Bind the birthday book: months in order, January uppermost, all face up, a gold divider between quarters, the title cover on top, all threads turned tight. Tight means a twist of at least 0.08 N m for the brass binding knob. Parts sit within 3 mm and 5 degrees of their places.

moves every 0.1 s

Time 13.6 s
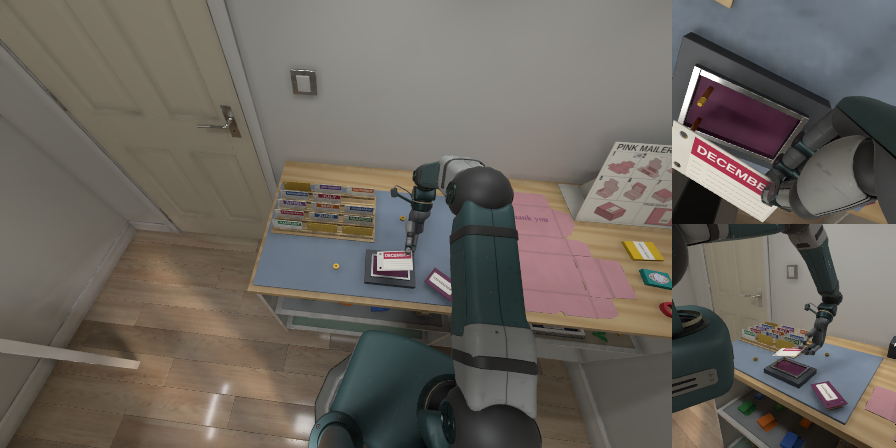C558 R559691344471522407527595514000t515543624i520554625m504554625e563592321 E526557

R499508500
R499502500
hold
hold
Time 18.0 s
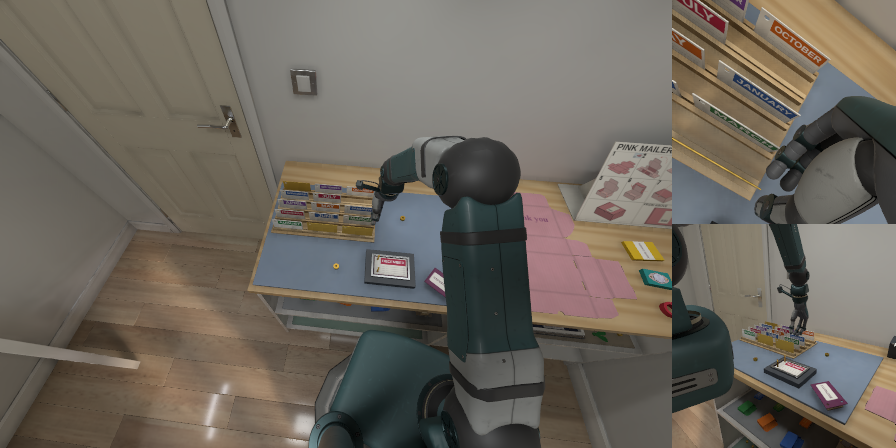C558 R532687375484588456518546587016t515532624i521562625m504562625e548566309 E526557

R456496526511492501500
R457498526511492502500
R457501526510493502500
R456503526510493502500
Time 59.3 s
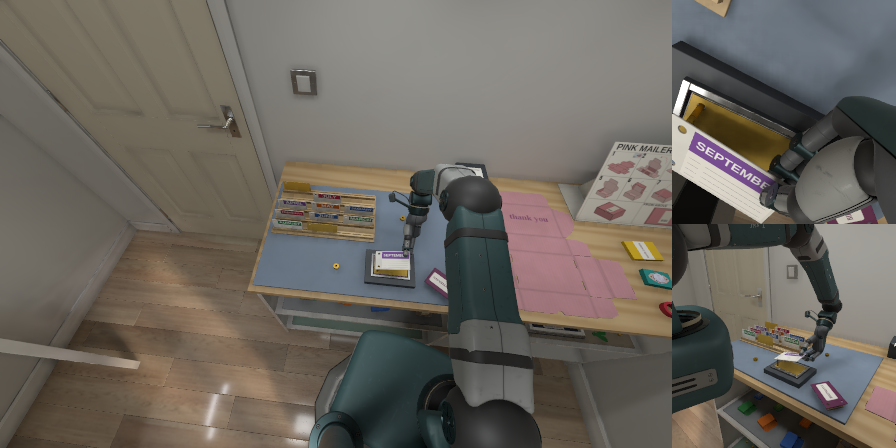C558 R559698346473522406525596515000t515540624i522551625m505552626e563598323 E526557

R500504500
R500505500
R500505500
R501505500
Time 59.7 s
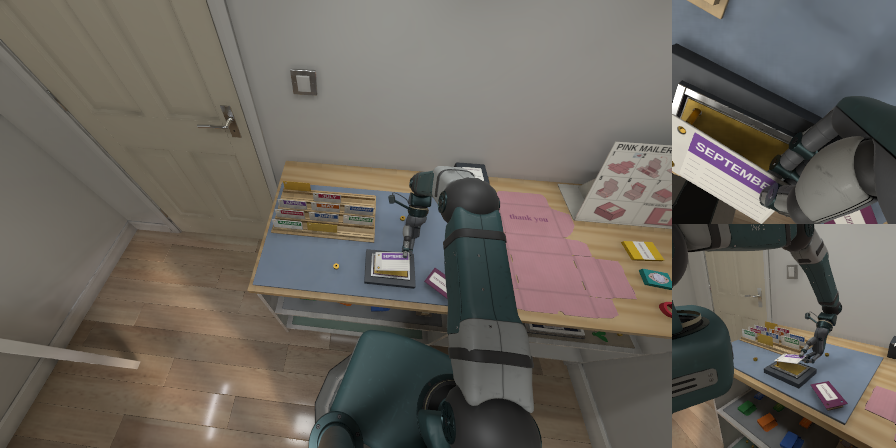C558 R559700346473522406525596515000t515540624i522551625m505552626e563600323 E526557

R501506499
R500507498
R500507499
R499506501m500492496
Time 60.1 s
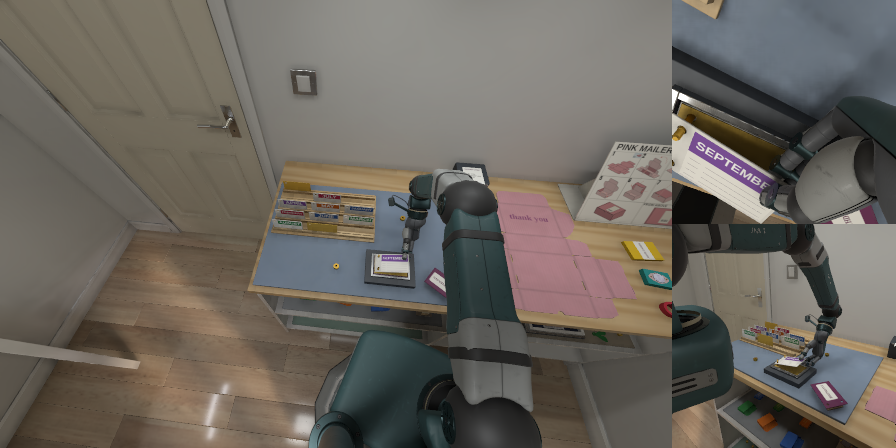C558 R559703345473522406525596515000t515540624i522551625m505552626e563602324 E526557

R499504501
hold
hold
hold
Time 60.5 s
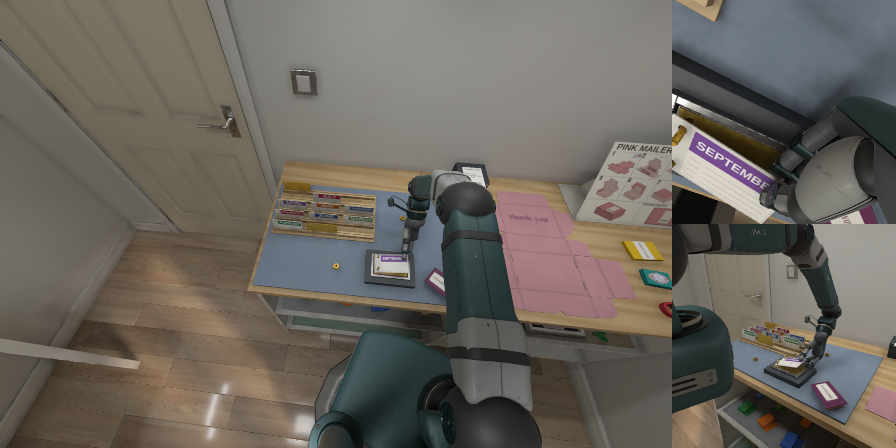C558 R559703346473522406525596515000t515540624i522551625m505551626e563603324 E526557

R500498500504500499500t501509497i499494498m500496498
R500497500508500499500t499500500i500499500m500501500
R500498498512500499500t500498500i500502500m500502500
R501500497516500498500t500496500i500504500m500504500
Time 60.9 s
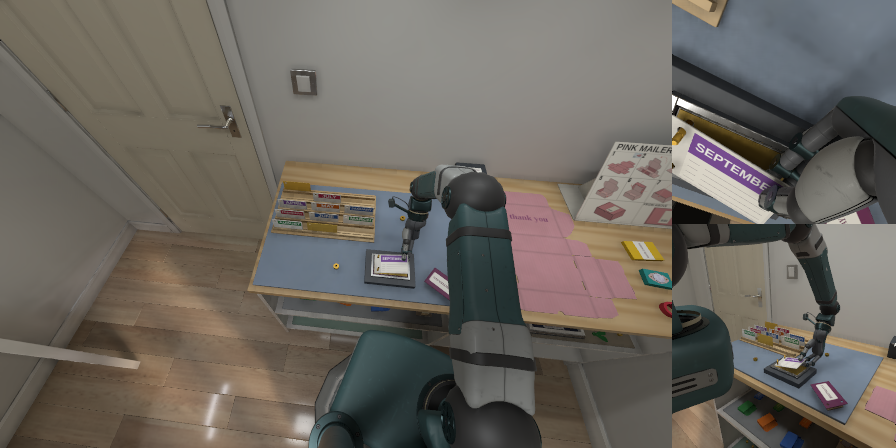C558 R559703345473535410526592529000t515538624i522553626m504553626e563595322 E526557

R502500496516501498500t500493500i500511501m500509500
R503500496513501498500t500493500i500509500
R507500496509502499500t500497500i499505499
R511500497506503499500i499501499
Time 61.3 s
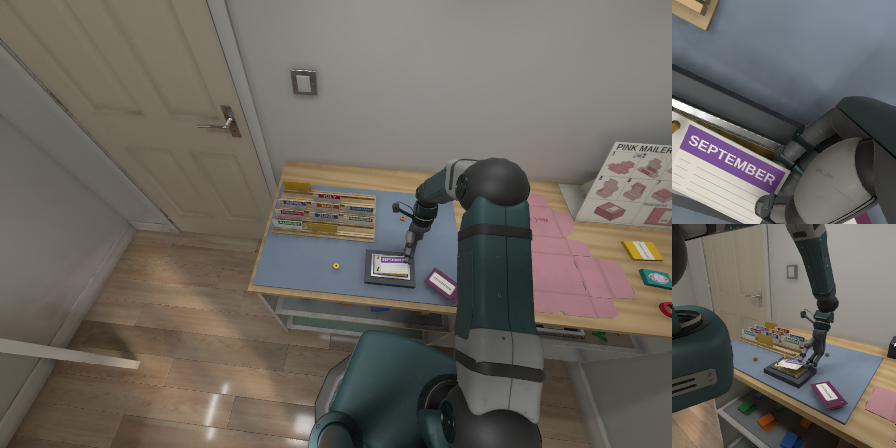C558 R562704344472551419529585544014t515532624i522561625m505560625e564583318 E526557

R515499498504504499500
R517497499504504499500
R515491502508504499500
R512483507512503498500t500499500i500501500
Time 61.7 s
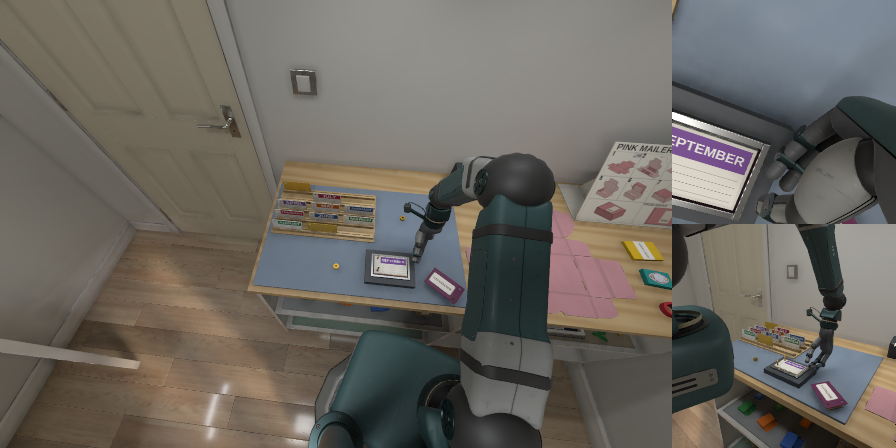C558 R568702345468560426533580550014t515533624i521561625m504562626e568578315 E526557

R505477513515501497500
R496474518516498497500
R480480517513495498500
R465488513511492498500
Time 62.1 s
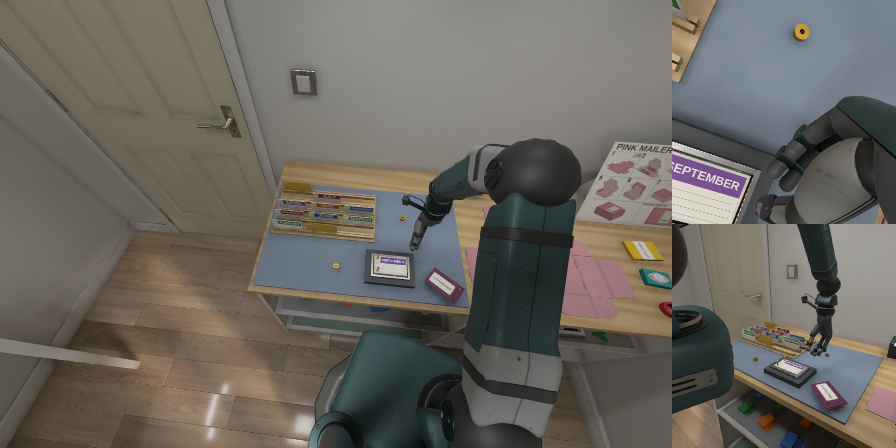C558 R563693352474575440533566568015t515532624i521562625m504562626e565566309 E526557

R455491512510490499500
R451490512511490499500
R450490513511490500500
R450490513511490500500
